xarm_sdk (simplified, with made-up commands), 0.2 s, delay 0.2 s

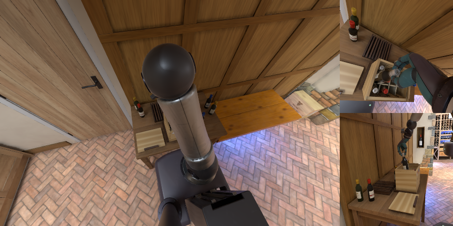R 464 7 341, -18 0 -98, 95 -25 -18, 15, tips 15 32 123, 24 63 124, 5 62 125, -10 43 56, -22 42 51. Base. Camera 10 136 991, 53 -14 -84, -26 -97 0
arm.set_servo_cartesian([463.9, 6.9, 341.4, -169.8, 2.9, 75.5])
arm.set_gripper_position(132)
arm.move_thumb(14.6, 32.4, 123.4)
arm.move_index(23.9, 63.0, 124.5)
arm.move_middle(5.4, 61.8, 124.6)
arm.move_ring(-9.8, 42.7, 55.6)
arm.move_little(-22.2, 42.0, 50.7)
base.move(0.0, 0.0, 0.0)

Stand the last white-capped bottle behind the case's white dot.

arm.set_servo_cartesian([465.5, 10.0, 327.6, -173.5, 1.9, 75.4])
arm.set_gripper_position(0)
arm.move_thumb(17.4, 58.6, 113.2)
arm.move_index(21.3, 48.4, 118.9)
arm.move_middle(5.1, 49.4, 119.1)
arm.move_ring(-9.9, 42.0, 56.0)
arm.move_little(-21.8, 42.1, 50.6)
base.move(0.1, -0.1, 0.0)
